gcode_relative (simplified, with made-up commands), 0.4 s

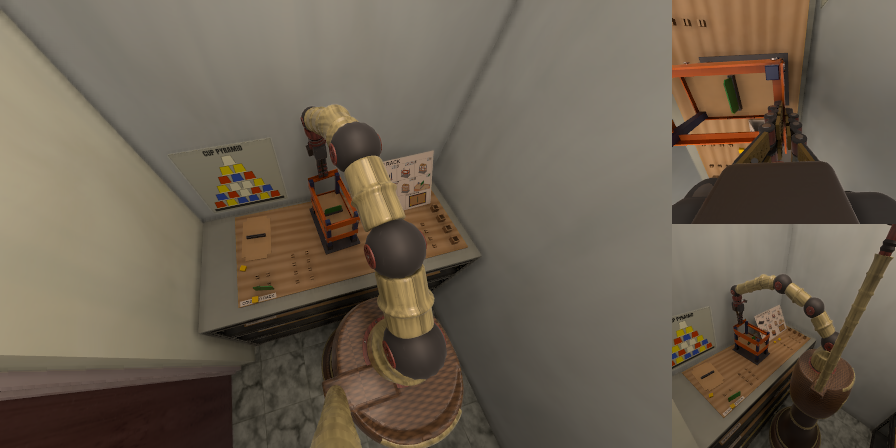R 799 33 286, 0 -9 -100, 100 8 -1, 2. Base. Camera 50 175 1053, 51 -14 -85, -26 -96 0

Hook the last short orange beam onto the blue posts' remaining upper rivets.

G91 G1 X-2.2 Y-5.3 Z-14.6 A4.4 B0.5 C0.0 S0.0
